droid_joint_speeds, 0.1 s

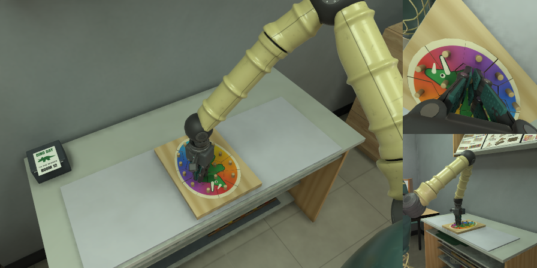R joints 135 26 19 115 -57 -39 -44, 669 -230 48, 0 0 -100, 100 0 0, 6. Torso joints 520. Camera 284 319 944, 39 -57 -72, -84 -55 -2

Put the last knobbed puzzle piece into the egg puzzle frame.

[0.00, 0.00, 0.00, 0.00, 0.00, 0.00, 0.00, 0.87, 0.000]
